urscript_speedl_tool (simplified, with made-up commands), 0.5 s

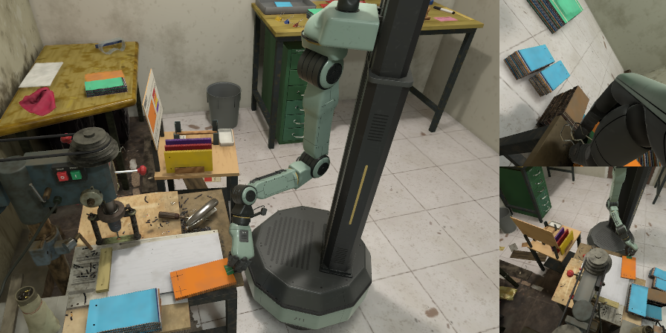R -17 1086 808, -32 94 -9, 26 0 -97, 1, tips 18 41 149, 22 67 149, 8 54 76, -13 52 67. Base. Camera 1561, 2 62 79, 100 -3 0

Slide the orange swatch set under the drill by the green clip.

speedl(in_tool([-0.016, 0.007, 0.006, 0.18, 0.04, 0.80]), a=5)
rq_move(255)
set_thumb([0.000, 0.000, 0.000])
set_index([0.000, 0.000, 0.000])
set_middle([0.000, 0.000, 0.000])
set_ring([0.000, 0.000, 0.000])
set_base([0.000, 0.000, 0.000])
